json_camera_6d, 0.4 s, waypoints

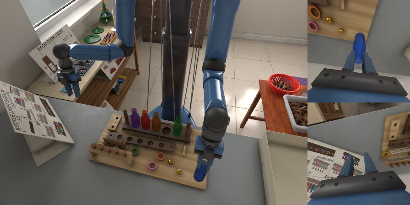R -407 -44 947, -2 81 59, 97 17 -20, 33. L 194 240 721, -4 84 55, 97 17 -19, 25. Base. Camera 855, -3 -67 -74
{"right": {"position": [-0.407, -0.044, 0.947], "rotation": [0.258, -0.564, 0.785, 0.966, 0.169, -0.195], "gripper": 0.033}, "left": {"position": [0.194, 0.240, 0.721], "rotation": [0.256, -0.520, 0.815, 0.966, 0.171, -0.194], "gripper": 0.025}, "base": [0.000, 0.000, 0.000]}

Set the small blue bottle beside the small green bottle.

{"right": {"position": [-0.407, -0.045, 0.947], "rotation": [0.258, -0.563, 0.785, 0.966, 0.169, -0.196], "gripper": 0.033}, "left": {"position": [0.153, 0.176, 0.721], "rotation": [0.256, -0.519, 0.815, 0.966, 0.171, -0.195], "gripper": 0.000}, "base": [0.000, 0.000, 0.000]}
